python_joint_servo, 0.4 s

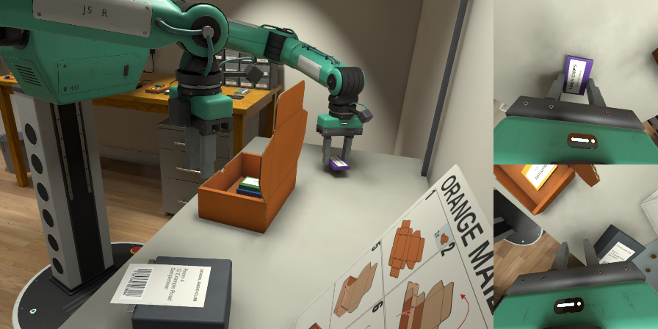R joints 102 34 -106 92 100 -81 -18, 627 -162 972, -2 0 -100, 96 -27 -2, 30. L joints 73 47 -82 82 79 -83 -6, 663 332 837, 0 -1 -100, -66 -75 1, 44. Torso joints 615. Base. Camera 1009 -572 1213, -53 75 -39, 81 59 3
right.servo_j([1.778, 0.592, -1.846, 1.613, 1.751, -1.412, -0.311])
right.gripper.move(0.030)
left.servo_j([1.270, 0.821, -1.432, 1.436, 1.386, -1.450, -0.109])
left.gripper.move(0.044)
torso.move(0.615)
base.move(0.000, 0.000, 0.000)

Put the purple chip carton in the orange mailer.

right.servo_j([1.778, 0.591, -1.846, 1.612, 1.751, -1.412, -0.311])
left.servo_j([1.318, 0.934, -1.408, 1.787, 1.420, -1.555, 0.327])
left.gripper.move(0.042)
